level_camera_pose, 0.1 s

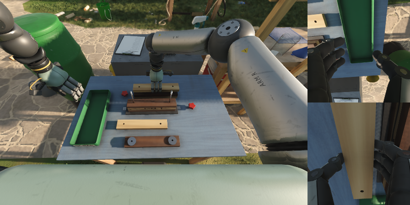R 16 561 501, 0 100 0, 2 0 -100, 50, tips 0 -34 144, 23 33 147, 0 33 147, -23 33 146. L -374 402 313, 0 100 0, -99 0 15, 54, tips 0 37 145, 23 -35 147, 0 -35 147, -23 -35 147. Base. Head 0 56. Camera 655, 0 83 56, 100 0 0
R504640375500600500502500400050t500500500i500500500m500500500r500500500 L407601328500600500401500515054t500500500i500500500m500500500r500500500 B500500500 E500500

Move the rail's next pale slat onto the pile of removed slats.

R504646375500600500502500400035t500517496i500491498m500491498r500491498 Lt500501500i500499500
